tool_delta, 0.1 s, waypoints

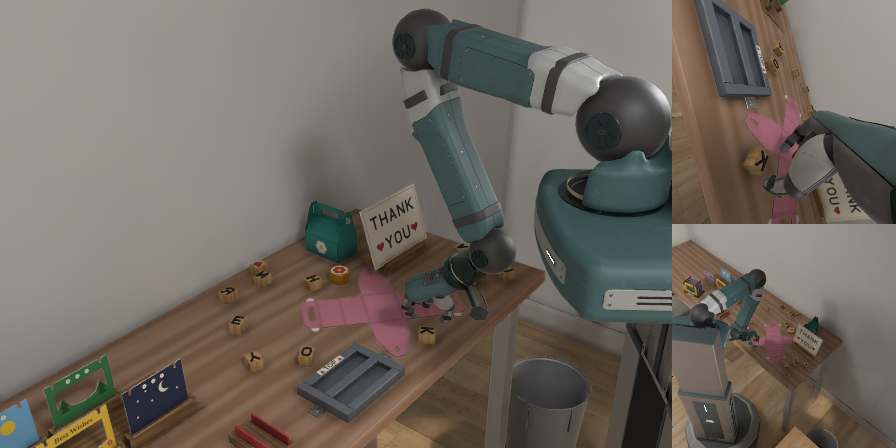R 150 755 1104, 12 91 39, -95 -1 31, 26, tips 15 18 124, 15 75 126, 6 43 74. Base. Camera 811, -1 45 89, 100 3 0

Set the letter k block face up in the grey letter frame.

R512500515496490488499t500501500i500498500m500500499 B500500500
